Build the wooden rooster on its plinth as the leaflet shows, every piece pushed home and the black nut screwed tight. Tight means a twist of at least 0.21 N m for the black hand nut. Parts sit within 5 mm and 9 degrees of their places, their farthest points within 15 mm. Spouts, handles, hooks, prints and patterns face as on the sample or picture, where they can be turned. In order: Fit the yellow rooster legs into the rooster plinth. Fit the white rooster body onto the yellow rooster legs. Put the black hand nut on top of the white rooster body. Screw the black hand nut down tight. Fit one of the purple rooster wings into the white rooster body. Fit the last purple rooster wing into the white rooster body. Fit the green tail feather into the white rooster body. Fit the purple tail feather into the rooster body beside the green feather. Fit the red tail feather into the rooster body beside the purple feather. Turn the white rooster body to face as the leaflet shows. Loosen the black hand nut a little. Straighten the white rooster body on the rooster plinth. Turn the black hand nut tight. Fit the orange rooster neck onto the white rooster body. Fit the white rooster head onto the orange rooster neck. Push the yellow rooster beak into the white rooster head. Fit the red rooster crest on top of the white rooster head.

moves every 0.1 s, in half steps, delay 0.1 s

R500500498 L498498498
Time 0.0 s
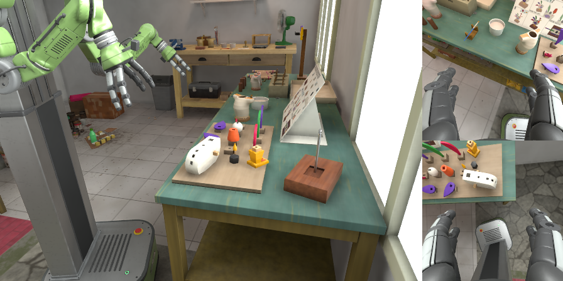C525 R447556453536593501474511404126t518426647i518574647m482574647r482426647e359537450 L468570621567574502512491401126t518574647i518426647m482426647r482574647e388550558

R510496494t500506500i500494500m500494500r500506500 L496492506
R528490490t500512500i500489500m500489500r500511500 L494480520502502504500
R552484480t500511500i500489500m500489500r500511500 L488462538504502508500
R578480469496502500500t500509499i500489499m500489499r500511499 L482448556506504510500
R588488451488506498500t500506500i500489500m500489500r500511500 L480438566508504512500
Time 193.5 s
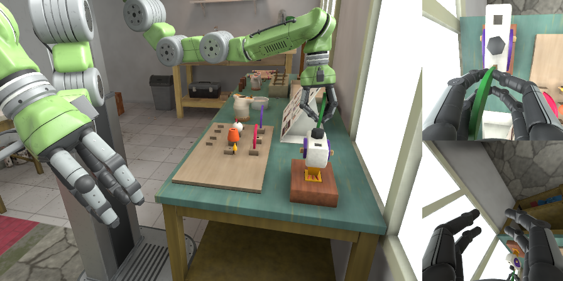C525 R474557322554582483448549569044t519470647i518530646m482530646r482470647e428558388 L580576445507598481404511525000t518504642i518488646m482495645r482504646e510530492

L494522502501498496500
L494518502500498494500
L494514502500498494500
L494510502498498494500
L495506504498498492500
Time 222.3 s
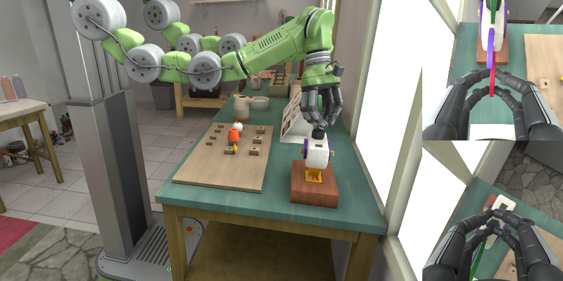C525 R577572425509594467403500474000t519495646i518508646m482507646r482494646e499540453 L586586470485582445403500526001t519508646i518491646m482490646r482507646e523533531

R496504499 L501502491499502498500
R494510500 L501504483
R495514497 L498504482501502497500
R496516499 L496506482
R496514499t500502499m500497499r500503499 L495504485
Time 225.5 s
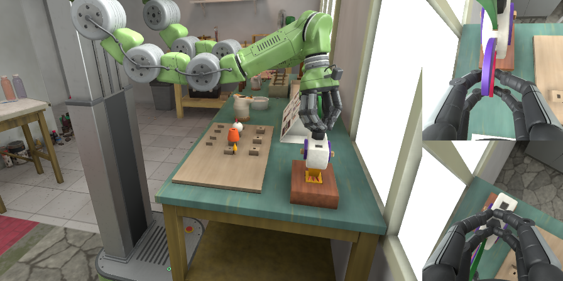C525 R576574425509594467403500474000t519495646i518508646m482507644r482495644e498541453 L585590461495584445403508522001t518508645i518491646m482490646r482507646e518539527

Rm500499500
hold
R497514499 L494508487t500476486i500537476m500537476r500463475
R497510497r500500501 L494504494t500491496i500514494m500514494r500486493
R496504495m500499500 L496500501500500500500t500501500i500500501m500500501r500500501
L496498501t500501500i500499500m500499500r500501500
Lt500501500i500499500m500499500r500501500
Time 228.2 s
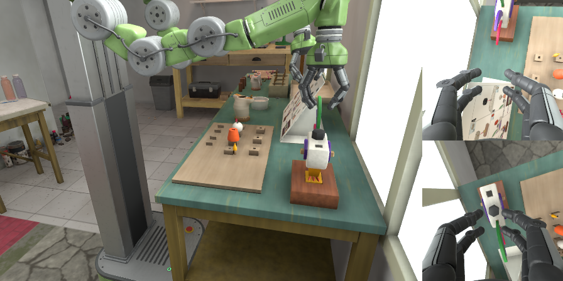C525 R575559427499600491416504554031t519477646i518524647m482524646r482476646e502517447 L589559504511589456402517510040t518528646i518472647m482472646r482528646e512531544

R495498497512536498500 L498496610511488490500
R495498497513538500500e503484484 L498498610512486492500
R497496497513538500500e507492483 L496500609512486492500e494504519
R497498497511538501500 L494502609512488492500
R497496497511536501500 L491500608511488490500
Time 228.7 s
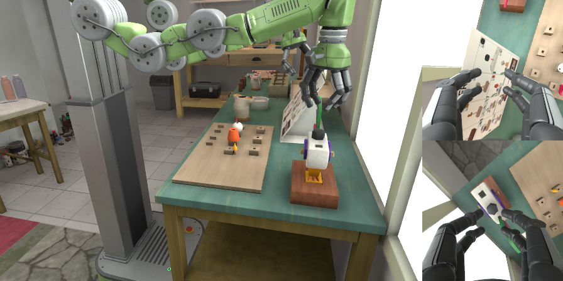C525 R575559426498600502439497579031t519477646i518523647m482523646r482477646e502512443 L589558533523592467403524500040t518528646i518472647m482472646r482528646e505534554

R495498497511536503500 L487498607511488490500
R495496497511538503500 L482498607511486490500
R494498496512538504500 L480500606511486490500
R496496495512538504500 L478500606512488492500
R497498497512538504500 L475500605512488492500
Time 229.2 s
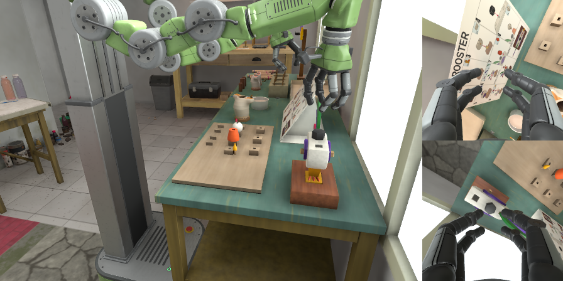C525 R575559426497599513469487594031t519477646i518523647m482523646r482477646e502507439 L586558562535591479406534492040t518528646i518472647m482472646r482528646e498538562

R495500497512536504500 L472498606512488492500
R494498496513536506500 L469498603511488490500
R494498496513536506500e506492487 L464498602511486490500e486534528
R497498497513538506500 L462500603510486492500e488536529
R495500497513538508500 L462500603510488492500
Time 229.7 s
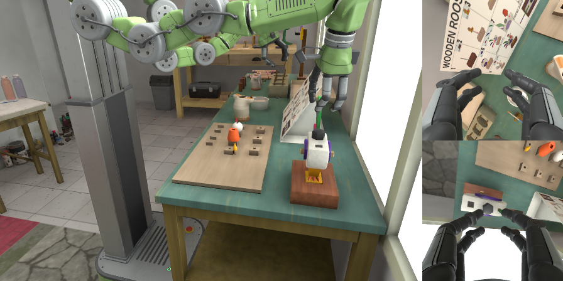C525 R575559425498597525503475597031t519477646i518523647m482523646r482477646e502503435 L579558589544590492411542485040t518528646i518472647m482472646r482528646e492543569

R495498497513536508500 L460500602512488492500
R495498497511536509500 L457500598512488492500
R494498496512536511500 L455500599510488492500
R494498496512536511500 L453498595510488491500
R496498495512534511500 L454498591510488491500
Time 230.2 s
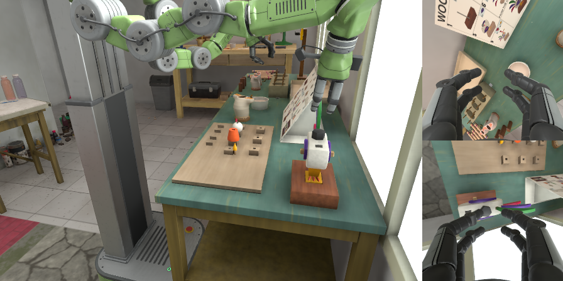C525 R575558425500593536537467587031t519477646i518523647m482523646r482477646e502503431 L569558616550586505416550480040t518528646i518472647m482472646r482528646e486549576

R495498497514534512500 L460500576508490493500
R495496497514536512500 L467500559507492496500
R494500496513536513500 L469498552507494496500
R496500495513532513500 L471498547507494496500
R495498497509520508500 L480498530
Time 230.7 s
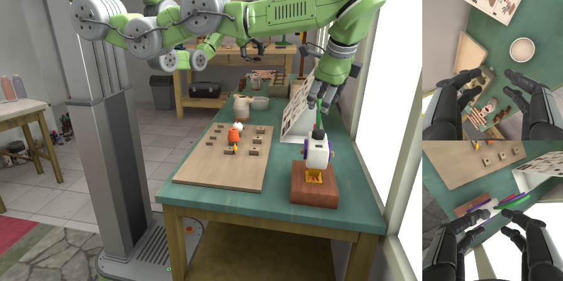C525 R575558424502589546566464566031t519477646i518523647m482523646r482477646e502502427 L560558635555583514420556478040t518528646i518472647m482472646r482528646e482551581

hold
hold
hold
L498498501
hold
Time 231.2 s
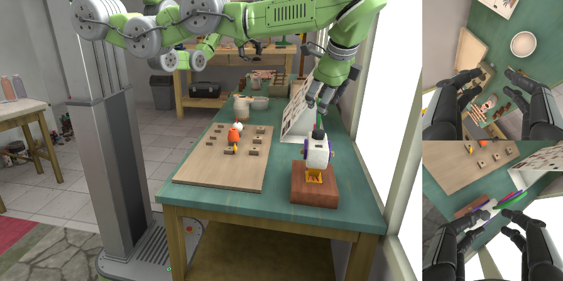C525 R575558424503588548570464561031t519477646i518523647m482523646r482477646e502502426 L558558637555582516421557477040t518528646i518472647m482472646r482528646e481552582

hold
R494500500
hold
hold
R496498499
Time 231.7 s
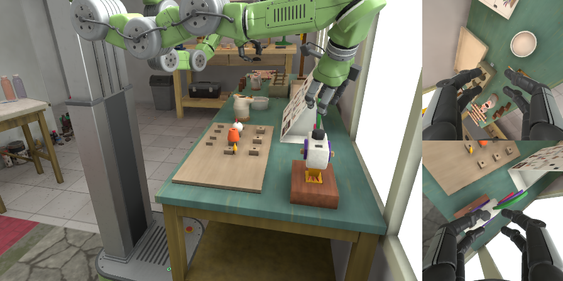C525 R574558424503588548570464561031t519477646i518523647m482523646r482477646e502503426 L558558637555582516421557477040t518528646i518472647m482472646r482528646e481552582

hold
R496498499503508503500e501508497
R495498497508520510500e499518492 Le503500501
R494500496511530513500e498524488 Le502498499
R494498496513534515500e498522486 Le502496499
R495500497516534516500e496522487 Le502496499
R495498497516534516500e498522486 Le502496499
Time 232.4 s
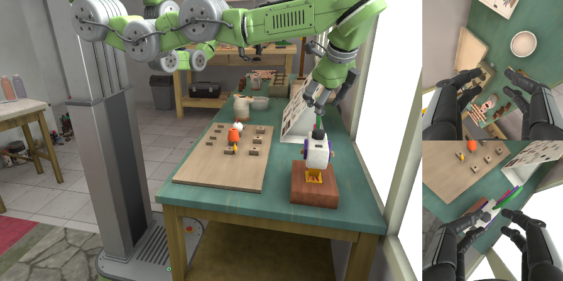C525 R574558424505585553583467545031t519477646i518523647m482523646r482477646e501507424 L558558637555582516421557477040t518528646i518472647m482472646r482528646e481552582

R495498497514534517500
R495498497514532517500 L497498499
R493500498516532518500
R493498498516532518500
R495500497516532518500
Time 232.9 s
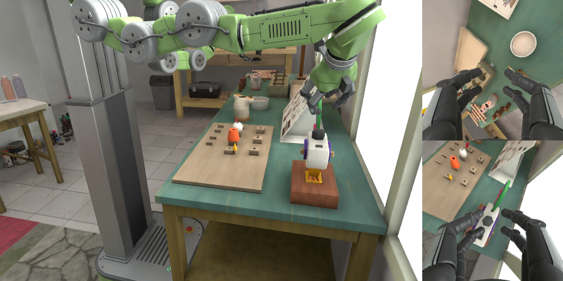C525 R574558423510578562596477513031t519477646i518523647m482523646r482477646e499508421 L558558637555582516421557477040t518528646i518472647m482472646r482528646e480551582

R496500499516532518500
R496502501514530518500
R496506506514530517500
R498514513513526513500
R501522521509518510500
